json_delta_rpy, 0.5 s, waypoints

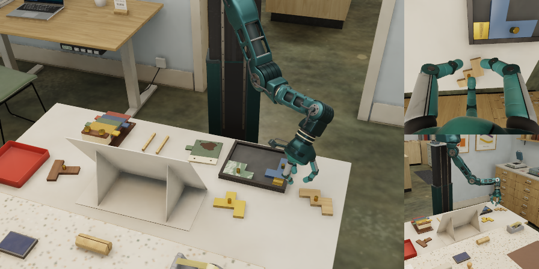R 486 235 932, -4 0 -100, -68 73 3, 40, tips 0 -28 152, 25 14 153, -24 14 152. Base. Camera 1605 71 1995, -78 -10 -62, -10 99 -4

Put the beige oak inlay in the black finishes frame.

{"arm": {"position": {"x": -0.3, "y": -0.7, "z": 0.4}, "thumb": {"thumb_x": 0.0, "thumb_y": 0.1, "thumb_z": -0.2}, "index": {"index_x": 0.4, "index_y": -0.4, "index_z": 0.1}, "middle": {"middle_x": -0.1, "middle_y": 0.1, "middle_z": 0.0}}, "base": {"forward": 42.2, "left": 3.8, "turn_left": 10.6}}
